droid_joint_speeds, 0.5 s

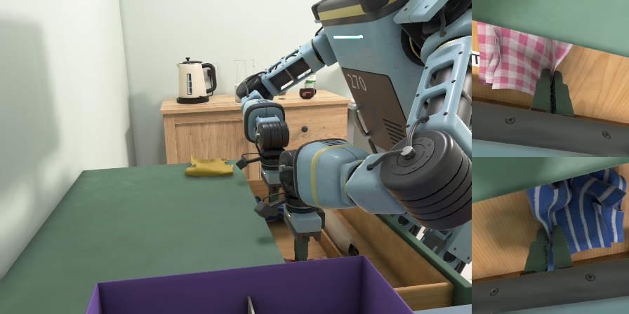R joints 82 29 -101 116 51 -81 93, 317 -88 701, 0 -1 -100, 1 -100 1, 8. L joints 70 48 -87 123 47 -82 79, 319 191 702, 0 1 -100, 1 -100 -1, 3. Torso joints 417. Base. Camera 526 922 1153, -10 -95 -28, -99 12 -4

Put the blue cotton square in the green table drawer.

[-0.05, -0.11, -0.01, -0.12, -0.03, 0.02, 0.00, 0.96, -0.04, -0.13, -0.02, -0.10, -0.06, 0.00, 0.04, 0.96, 0.000, 0.000, 0.000, 0.000]
